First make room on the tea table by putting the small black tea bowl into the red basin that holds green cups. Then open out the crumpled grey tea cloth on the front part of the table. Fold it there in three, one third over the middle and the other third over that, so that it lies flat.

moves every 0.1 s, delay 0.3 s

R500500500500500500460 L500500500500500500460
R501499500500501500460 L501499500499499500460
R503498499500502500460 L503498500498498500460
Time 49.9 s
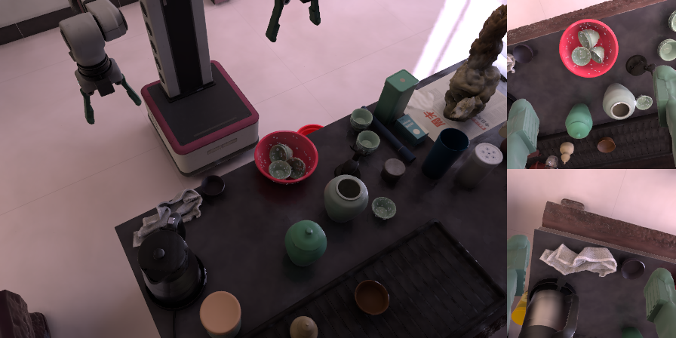C558 R417682406500600500587500549100e399633464 L522644430500600500587500549100e502608485

R507497499500504499500 L506497499497496500500
R511495498499507498500 L510496499495494500460
R516492497499510498460 L514494499492492500460
R519490496499512498460 L517492499490489500460
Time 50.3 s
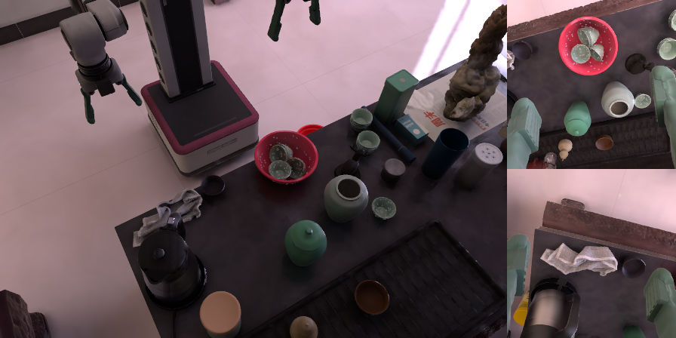C558 R418682405500600500588500547099e399633464 L523644430500600498586501551092e503609485

R522489495499513497460 L519490499489488500464
R523489495499514497464 L520489500489488500500
R523488495499515497500 L521487501489488500500
R523487496499515497500 L521486502488487500500
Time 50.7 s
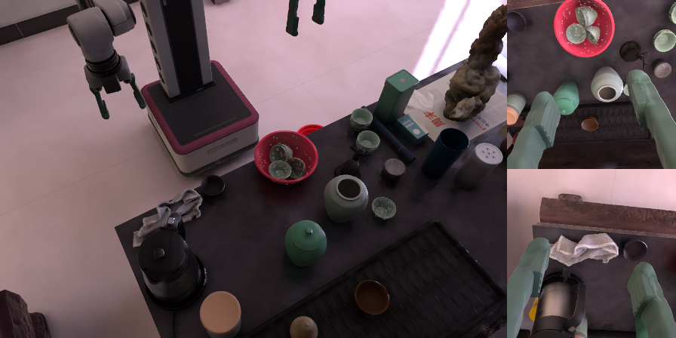C558 R425678404503600498595498532066e403632462 L530641429501599485578508562057e505611487

R523486496500515496500 L520485504488487500500
R523486497500516496500 L519484505488488500500
R523485497500516496500 L519483506487489500500
R524484497500516496500 L519482508487489500500
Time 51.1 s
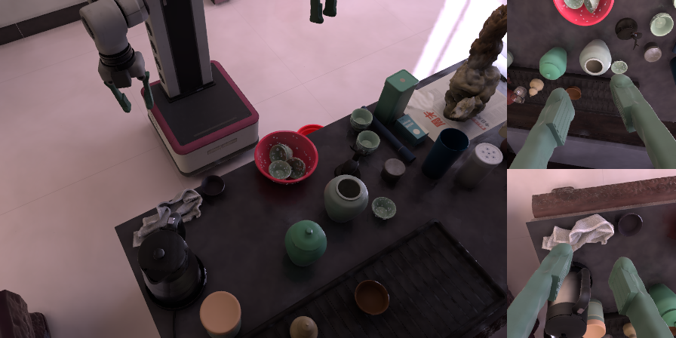C558 R435673401507600496599493510034e410631460 L539635430505595468565521573034e510615491

R524484498500516496500 L518481510487489500500
R524483498500516496500 L517480511487490500500
R524483498501516496500 L515479511487491500500
R523483499501516496500 L513479512487491500500
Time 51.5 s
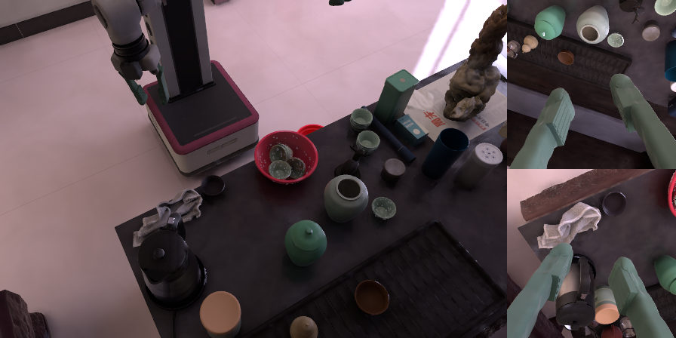C558 R446666400512599493598487485034e416630458 L547627433512587452551536578034e515619497

R520485500501514496500 L511481512489492500500
R517487500501511496500 L508484510491494500500
R512491500501508497500 L505488507493496500500
R507494500500505498500 L503492505495497500500
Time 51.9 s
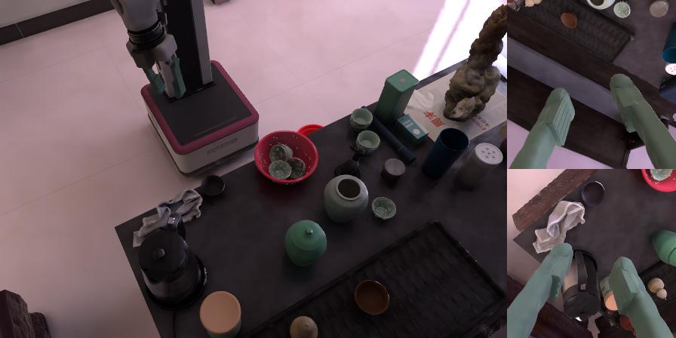C558 R456659399516598491591482462034e424627457 L554618438520576438540552576034e519623503

R504497500500503499500 L502496503
hold
R500500500
hold
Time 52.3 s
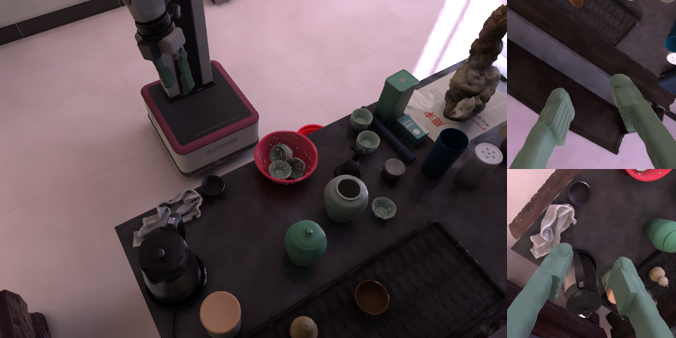C558 R461655399518598489585479452034e428626456 L556613441523570432535559573034e522624507

hold
R500501500 L500501500
R500503500e500504500 L500504500e499504500
R500507500e500508500 L500508500e499508500
R500511500e500512500 L500511500e499512500
R500515500e500515500 L500514500e500515500
